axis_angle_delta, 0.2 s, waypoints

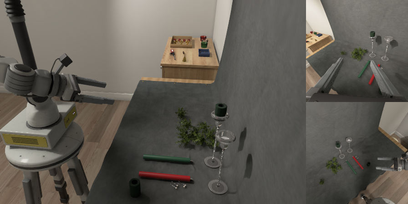R 380 -162 378, 70 59 -41, 53 -81 -25, 74. Camera 625 -811 729, -12 86 -50, 99 14 -1

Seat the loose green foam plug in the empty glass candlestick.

position: 0.9 -0.7 -3.8; rotation: -0.26 0.53 -0.81 10.7; gripper: 7.0
